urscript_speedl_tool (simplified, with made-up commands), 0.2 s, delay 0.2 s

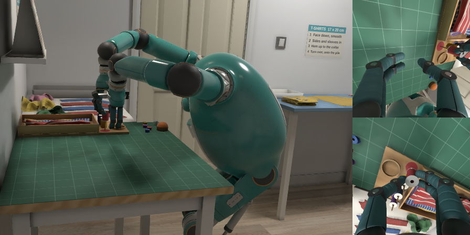R -263 316 1463, 0 100 0, -65 0 -76, 19, tips 0 -18 145, 12 17 146, -12 19 147. L -207 321 1306, -13 92 38, -29 -40 87, 26, tips 0 22 145, 12 -21 146, -12 -21 146. Base. Camera 412, 1 22 98, 100 -6 0

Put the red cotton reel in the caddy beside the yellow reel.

right: speedl(in_tool([0.001, 0.000, 0.047, 0.00, 0.00, 0.00]), a=5)
right: rq_move(246)
right: set_thumb([0.000, 0.000, 0.000])
right: set_index([0.000, 0.000, 0.000])
right: set_middle([0.000, 0.000, 0.000])
left: speedl(in_tool([0.000, 0.000, 0.000, 0.00, 0.00, 0.00]), a=5)
left: rq_move(201)
left: set_thumb([0.000, 0.000, 0.000])
left: set_index([0.000, 0.000, 0.000])
left: set_middle([0.000, 0.000, 0.000])
set_base([0.000, 0.000, 0.00])
